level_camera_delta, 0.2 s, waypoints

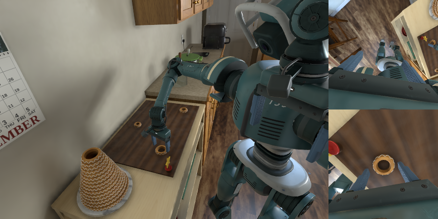R -67 670 711, 1 100 0, -78 0 62, 80. L 210 244 273, 0 100 0, -43 0 90, 110. Base. Camera 715, -4 53 85, 100 7 0

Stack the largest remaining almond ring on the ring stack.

R500505502
